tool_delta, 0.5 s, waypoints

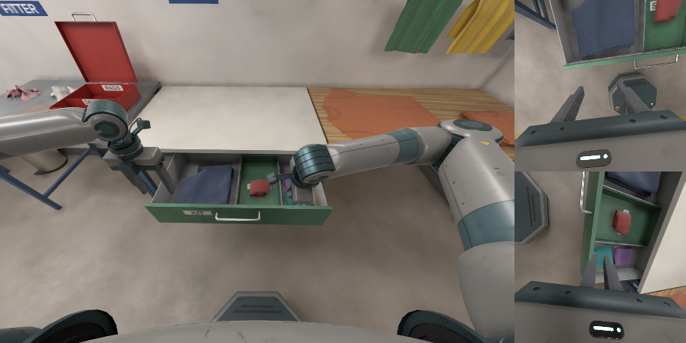R 121 517 354, 0 94 35, 0 -35 94, 16. L -328 476 338, 0 100 0, 100 0 0, 80. Base. Head 0 49. Camera 799, 0 75 66, 100 0 0

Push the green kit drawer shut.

R520452518485500499494 L500500500 B500500500 E500499
